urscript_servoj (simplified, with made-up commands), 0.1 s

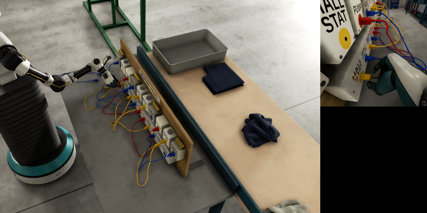R joints 33 9 68 -43 -84 127, 581 -450 67, 57 -30 -76, -46 -89 0, 12, tips 14 28 124, 15 66 125, 7 44 71, -10 40 64, -22 39 58. Torso joints 369. Base. Camera -306 -1784 1506, 49 49 -72, 74 -67 4
servoj([0.5771, 0.1505, 1.1934, -0.7428, -1.4591, 2.2087])
rq_move(224)
set_thumb([0.014, 0.028, 0.124])
set_index([0.015, 0.066, 0.125])
set_middle([0.007, 0.044, 0.071])
set_ring([-0.010, 0.040, 0.064])
set_little([-0.022, 0.039, 0.058])
set_torso([0.369])
set_base([0.000, 0.000, 0.0000])

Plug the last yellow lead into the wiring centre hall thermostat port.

servoj([0.5416, 0.1643, 1.2545, -0.7109, -1.4411, 2.1568])
rq_move(206)
set_thumb([0.015, 0.024, 0.124])
set_index([0.015, 0.068, 0.125])
set_middle([0.007, 0.044, 0.073])
set_ring([-0.010, 0.040, 0.066])
set_little([-0.022, 0.039, 0.060])
